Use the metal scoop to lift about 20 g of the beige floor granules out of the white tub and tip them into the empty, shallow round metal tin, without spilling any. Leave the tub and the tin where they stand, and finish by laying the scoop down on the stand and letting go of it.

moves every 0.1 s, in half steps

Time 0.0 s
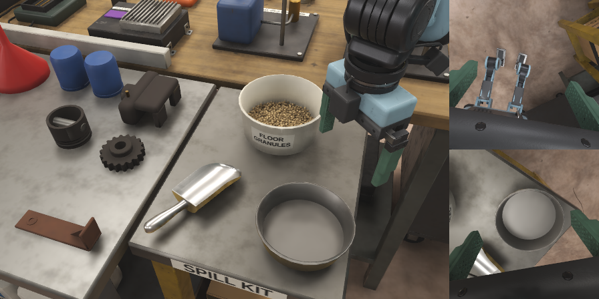C545 R541604346500600499542500409110e599561396 L579578248500600500457500590110e630547194

hold
hold
R494500500499500502500
R488500499498502506500
R480502498500502508500
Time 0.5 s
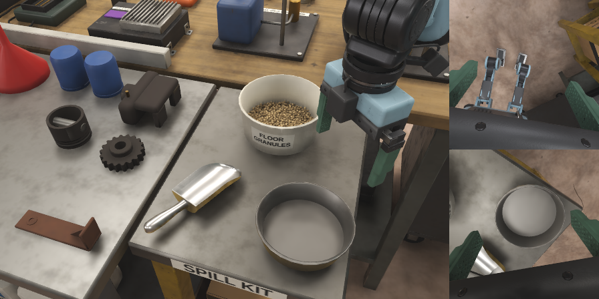C545 R539604345497600499542500409110e599561396 L579578248500600500457500590110e630547194

R471502500499502510500
R461500499498502514500
R454500499497502518500
R446498501498502522500
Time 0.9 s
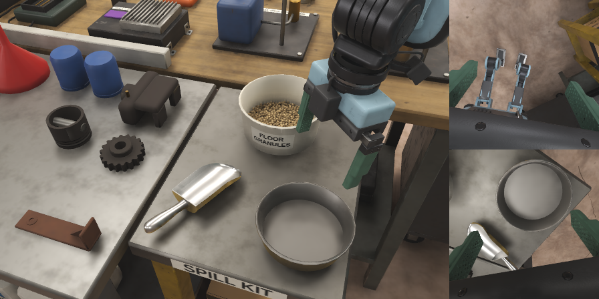C545 R530604345485599498540504408110e597561395 L579578247500600500457500590110e630547194

R437496503499504525500
R430494503498504529500
R424490503497502530500
R419484506498500535500
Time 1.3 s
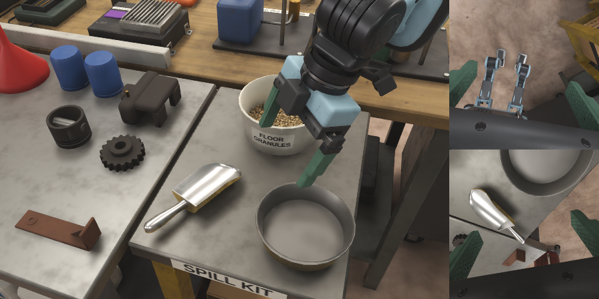C545 R514602346465593497537511408110e595561394 L579578248500600500457500590110e630547194

R415480507500500537500
R410474507501498540500
R408468509502496542500e485510496
R405462510504494545500e485512496
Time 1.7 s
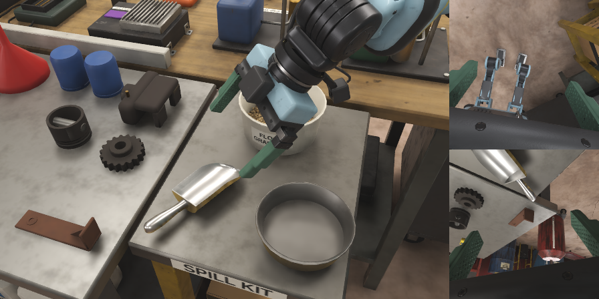C545 R494596348438579497533523409110e592562392 L579578247500600500457500590110e630547194

R407458511506494545500e485510494
R410450507509490548500
R415446505511486549500
R420442502513484549500
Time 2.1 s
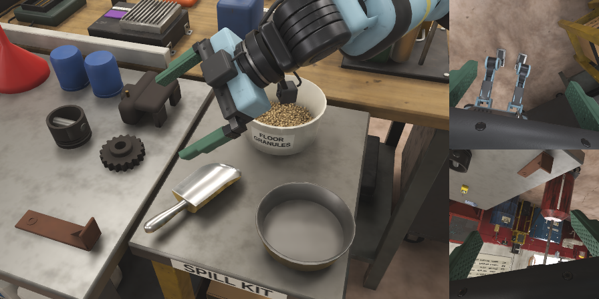C545 R477587350418557496530538413110e589563390 L579578247500600500457500590110e630547194

R428442498515482548500
R436442492518478547500e481516494
R444444486522476548500
R454450480526472547500
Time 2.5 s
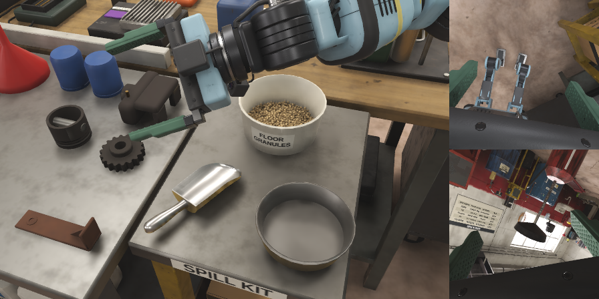C545 R461573348404522485526563427110e585566388 L579578248500600500457500590110e630546194

R465456471529468544500
R476462462534466541500
R486472454539464538500
R497484447544462536500
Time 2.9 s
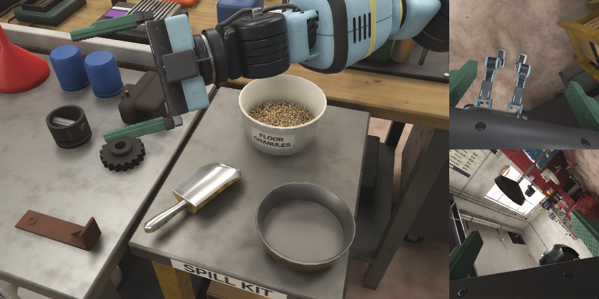C545 R457566340406503466521584450110e581568386 L579578248500600500457500590110e630547194

R505494441548460535500
R510504436555458533500e480510482
R516516436558460529500e478512481
R519526441561462528500e479508479
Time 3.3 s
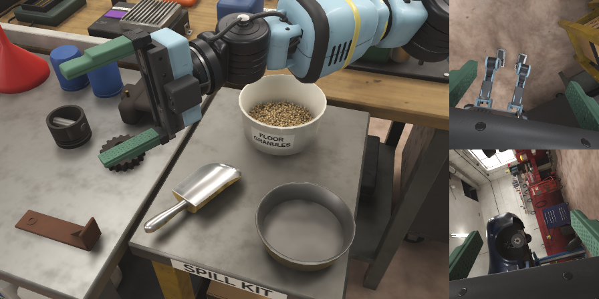C545 R459568326421502439507599493110e576570382 L579578247500600500457500590110e630547194

R522530446563462528500e479506477
R521538450564464525500e479502473
R519546457564466523500e480498469
R516546465562468522500e480500469
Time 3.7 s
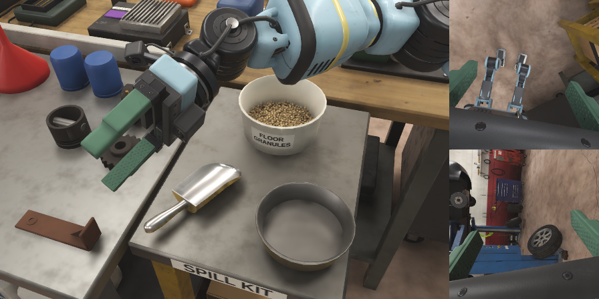C545 R464578315441526424480587545110e572570376 L579578247500600500457500590110e630547194

R515550477561470520500e479504471
R512552489562472516500e480504469
R507556498561474513500e480502467
R505556506557476510500e482502468
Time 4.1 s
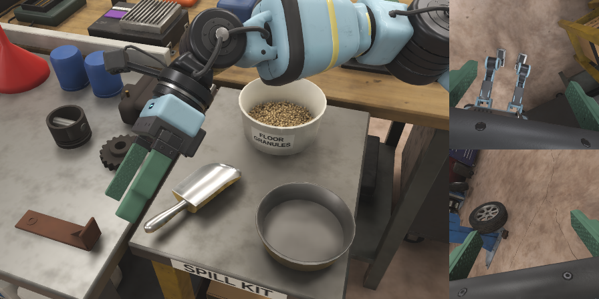C545 R466588313451551429461560570110e567571370 L579578248500600500457500590110e630547194

R504556514556478508500e482506470
R504556524555480505500e483508472
R504552530552482500500e484508470
R505548535549484497500e484508470
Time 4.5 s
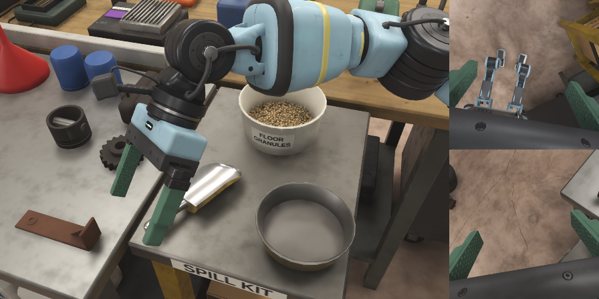C545 R467601319460577451446524581110e564573363 L579578248500600500457500590110e630547194

R504544537547486497500e486506471
R505540541543488494500e487508471
R507536542542490493500e486510475
R509534542538492492500e486510477
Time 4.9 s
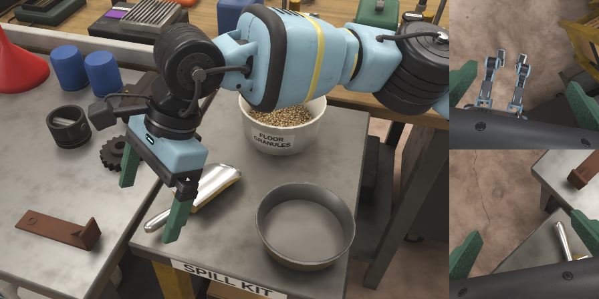C545 R469609327467590472439502579110e561575358 L579578247500600500457500590110e630547194

R509530542536492490500e491510474
R509524540532494489500e491512474
R510520536528496489500e492508479
R513520535526496489500e491508481
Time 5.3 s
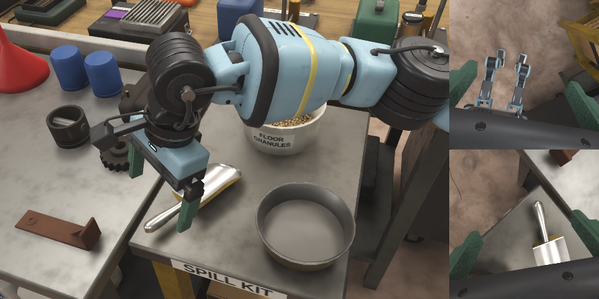C545 R471615337477597496434487574110e559577353 L579578247500600500457500590110e630547194

R514516531524498488500e496508484
R513514529522498490500e494510486
R511510526519498491500e497508489
R510508522517500492500e493504488
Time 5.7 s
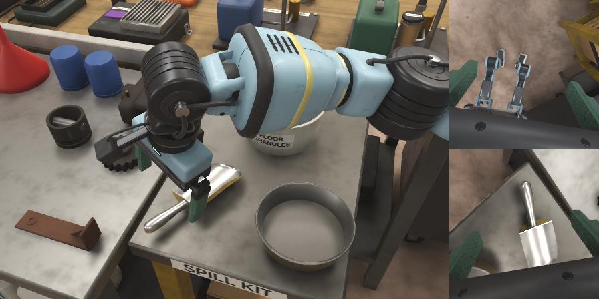C545 R474618343484598511432481571110e557579350 L579578247500600500457500590110e630547194

R510506517512500493500e495506490
R509506513510500493500
R507504510508500494500
R504502507505500497500
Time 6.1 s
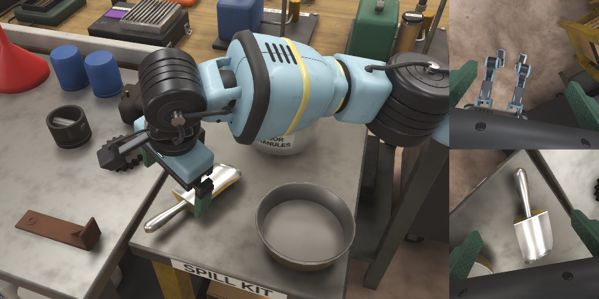C545 R476619346489598518431480569110e557580348 L579578247500600500457500590110e630547194

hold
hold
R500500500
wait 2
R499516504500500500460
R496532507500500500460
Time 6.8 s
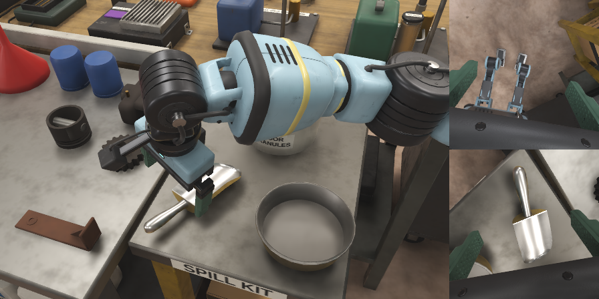C545 R476620346489598518431479569103e557581349 L579578247500600500457500590110e630547194

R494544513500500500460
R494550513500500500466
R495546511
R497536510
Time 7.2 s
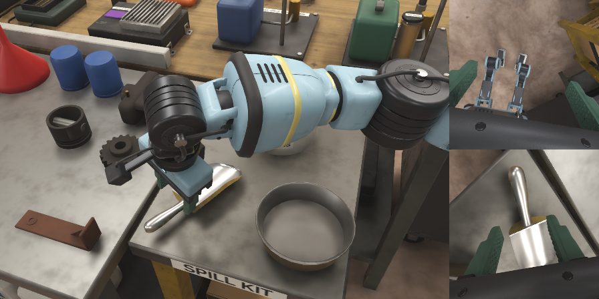C545 R475630349489598518431479569055e557585351 L579578248500600500457500590110e630547194

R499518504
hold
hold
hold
